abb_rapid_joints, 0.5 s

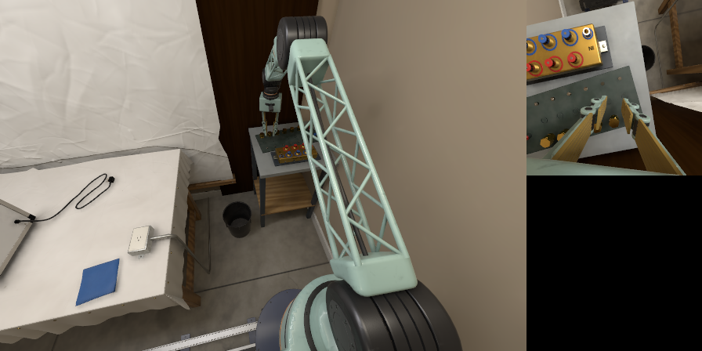R joints 3 66 62 0 54 17, 1033 -55 96, -2 0 -100, 34 94 -1, 38. Torso joints 254. Camera 56 194 859, 63 -13 -77, -20 -98 0
MoveAbsJ [3.1,65.9,61.8,-0.1,53.5,16.9], vmax, fine, tool0;
g_MoveTo 38.3;
Set_torso [253.8];

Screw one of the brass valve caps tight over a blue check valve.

MoveAbsJ [0.9,73.4,45.5,0.3,61.0,23.8], vmax, fine, tool0;
